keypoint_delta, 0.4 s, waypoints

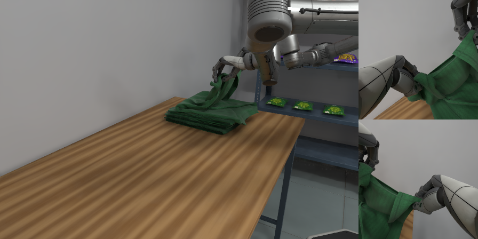R 279 239 1277, -45 85 27, -73 -52 44, 0, tips 17 43 135, 25 60 136, 7 58 137, -11 52 131. L 171 259 1128, -42 85 32, 68 52 -52, 1, tips 18 -46 132, 25 -63 135, 7 -63 136, -11 -56 132. Base. Camera 475, 0 36 93, 100 0 0

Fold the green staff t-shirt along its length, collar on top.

R521528493492496505487489508t501512496i498492497m500494497 L518525491490491510497494506t501485494i498511496m499508496r500500500 B500500500
